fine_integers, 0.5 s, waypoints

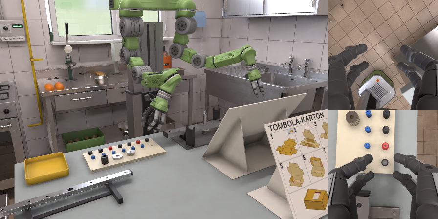R 483 -341 85, -3 -50 -87, -100 6 0, 36, tips 18 -26 146, 18 26 146, -18 26 146, -18 -25 146. L 516 422 140, 24 24 -94, 71 -71 0, 57, tips 18 37 146, 18 -36 147, -18 -36 147, -18 37 147. Base. Camera 1503 -952 554, -79 54 -31, 57 82 -1
48294,-34098,8495,18623,-19820,4937,3566,1829,-2552,14625,1842,2613,14646,-1842,2556,14599,-1842,-2547,14641,51632,42232,13951,-27444,-11414,-4802,5744,1838,3715,14634,1842,-3629,14657,-1842,-3637,14666,-1842,3688,14654,0,0,0

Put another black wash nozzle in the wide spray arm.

47640,-36784,5275,18369,-20044,4926,3510,1828,-2566,14617,1842,2536,14637,-1842,2564,14593,-1842,-2565,14623,51643,42222,13944,-27439,-11414,-4797,5762,1838,3731,14635,1842,-3623,14661,-1842,-3632,14669,-1842,3696,14657,-8,-2,0
